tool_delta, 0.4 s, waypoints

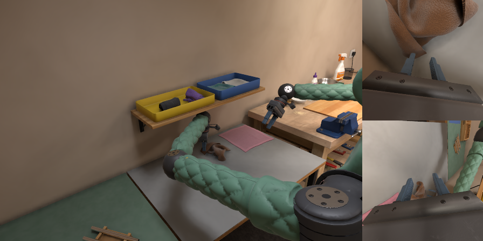R 422 596 1135, -58 71 -41, -58 -71 -41, 50. L 95 798 1264, 2 100 9, -17 9 -98, 39. Camera 856, -3 43 90, 100 6 0

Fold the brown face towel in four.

R497499502500500500500 L494500535501498480500
